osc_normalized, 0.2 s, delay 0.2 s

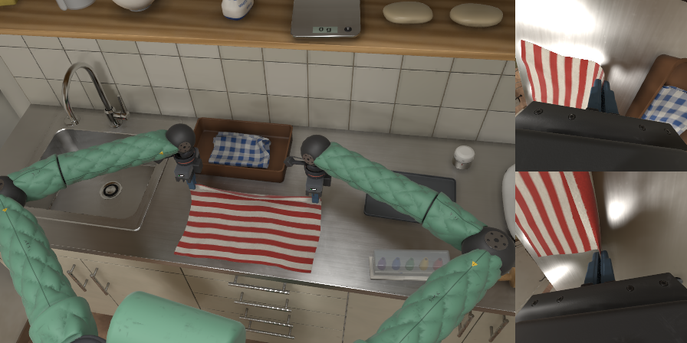R 734 -147 94, -9 0 -100, 100 0 -9, 3. L 734 255 95, -8 1 -100, 100 1 -8, 3. Base. Camera -120 -258 1351, 58 20 -79, 20 -98 -10

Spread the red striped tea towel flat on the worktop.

[0.128, 0.002, -0.154, 0.002, 0.029, 0.000, 0.90, 0.128, 0.000, -0.156, 0.005, 0.026, 0.001, 0.90, 0.000, 0.000, 0.000]
